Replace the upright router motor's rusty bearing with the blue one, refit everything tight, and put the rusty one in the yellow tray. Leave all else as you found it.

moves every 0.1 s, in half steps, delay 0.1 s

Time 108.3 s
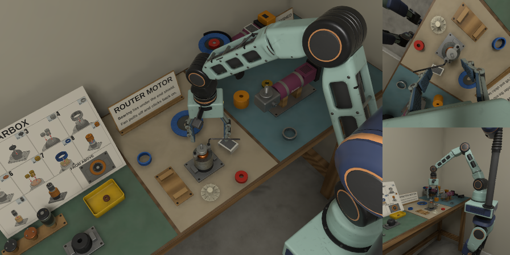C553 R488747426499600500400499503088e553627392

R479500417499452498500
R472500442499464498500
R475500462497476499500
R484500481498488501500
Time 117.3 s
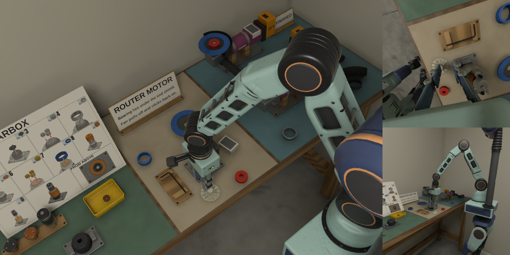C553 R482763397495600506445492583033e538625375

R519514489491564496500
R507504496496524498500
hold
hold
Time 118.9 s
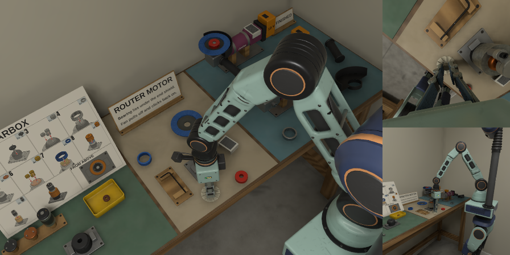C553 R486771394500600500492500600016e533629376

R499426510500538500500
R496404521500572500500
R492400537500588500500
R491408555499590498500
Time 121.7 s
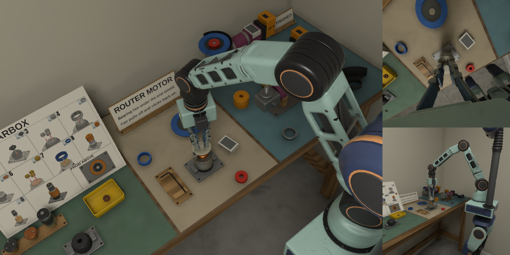C553 R482745420499600500596501527016e537625372

R500506500
R500498500
hold
R500496500
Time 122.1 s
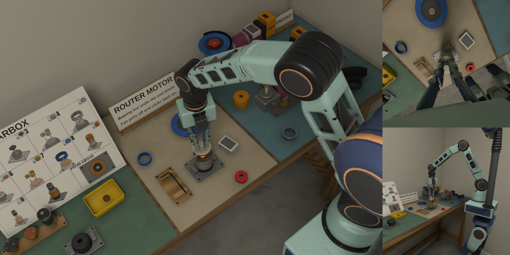C553 R482745420500600500596500527016e537625372

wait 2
R500498500500500500517
R500500500500500500533
hold
R500502500
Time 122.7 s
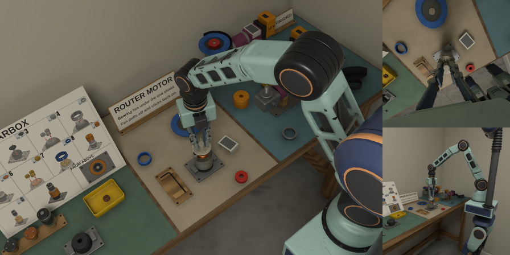C553 R482745420500600500596500527019e537625372

hold
hold
hold
R500498500500500500520
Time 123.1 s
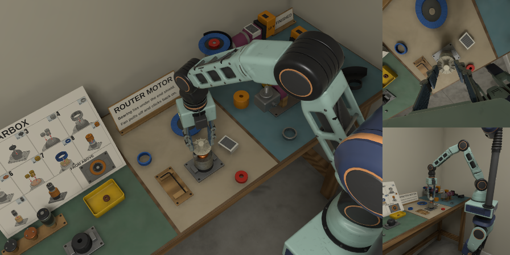C553 R482744420500600500596500527050e537625372

R500474500
R503444498500500500538
R516422488
R532414476500500500535
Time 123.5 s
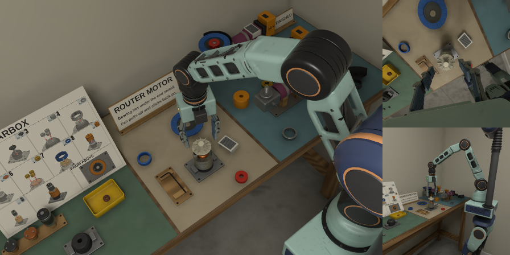C553 R483736419500600500596500527082e540623370

R554422458
R574440444
R580464443
R571482448
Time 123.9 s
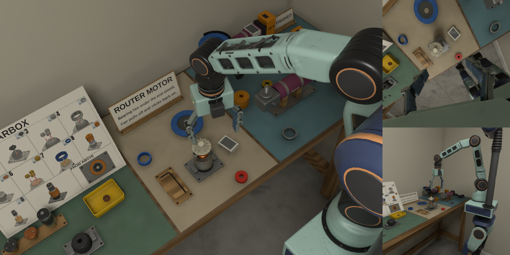C553 R495721409499600501596501527110e557616361

R542494468
R514500489
hold
hold
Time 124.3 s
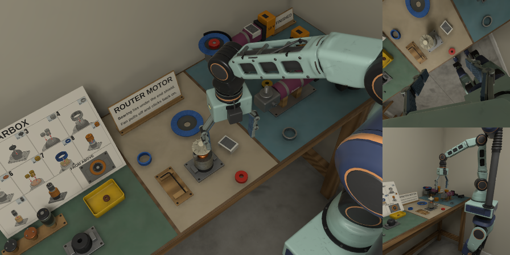C553 R503719404499600501596501527110e568613355

hold
hold
hold
hold
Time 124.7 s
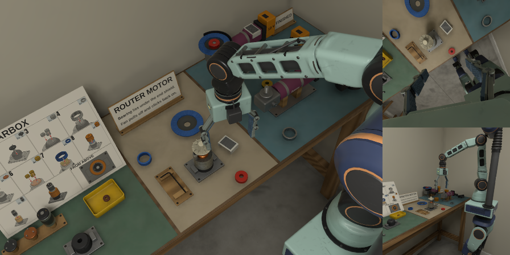C553 R503720404500600500596500527110e567613355

hold
hold
hold
hold
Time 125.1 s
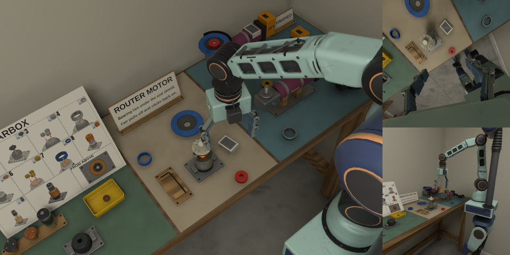C553 R503720404500600500596500527110e567613355

hold
hold
hold
hold
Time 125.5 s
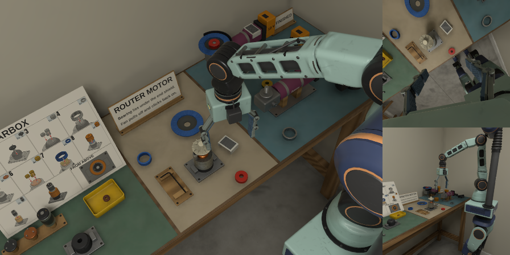C553 R503720404500600500596500527110e567613355

done
